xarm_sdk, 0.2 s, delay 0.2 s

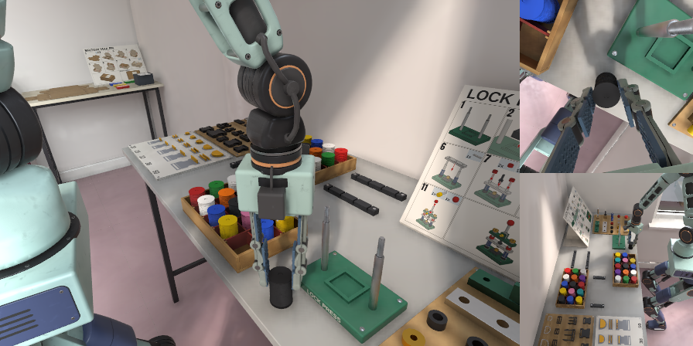R 350 -124 838, 0 0 -100, 78 -63 0, 35. Base. Camera 168 -449 1184, 39 81 -43, 89 -46 -5
arm.set_servo_cartesian([350.2, -124.4, 838.1, 179.9, -0.2, 51.2])
arm.set_gripper_position(218)
base.move(0.0, 0.0, 0.0)

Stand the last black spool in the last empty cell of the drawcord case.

arm.set_servo_cartesian([349.1, -109.0, 890.7, 180.0, -0.1, 51.2])
arm.set_gripper_position(189)
base.move(-0.1, 0.1, 0.0)
